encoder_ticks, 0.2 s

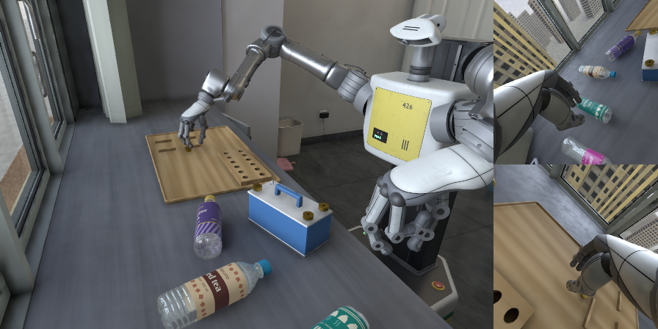R joints 111 79 -123 106 78 -34 51, 703 -381 70, 0 0 -100, 99 12 0, 29, tips 15 28 134, 26 73 135, 7 73 135, -11 43 71. L joints 86 77 -59 70 106 -76 -15, 721 483 233, 0 0 -100, -87 50 0, 24, tips 15 -31 134, 26 -70 135, 7 -71 136, -11 -43 71. Torso joints 481. Base. Camera 1076 702 521, -43 -79 -43, -88 48 0
3306,2946,653,3258,2935,1666,2632,29,15,28,134,26,73,135,7,73,135,-11,43,71,3027,2924,1380,2847,3252,1182,1881,24,15,-31,134,26,-70,135,7,-71,136,-11,-43,71,481,0,0,2048

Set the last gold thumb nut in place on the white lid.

3273,2972,683,3180,3146,1698,2306,29,14,28,134,26,73,135,7,73,135,-11,43,71,3026,2924,1380,2846,3252,1182,1881,23,15,-31,134,26,-70,135,7,-70,136,-11,-43,71,481,0,0,2048
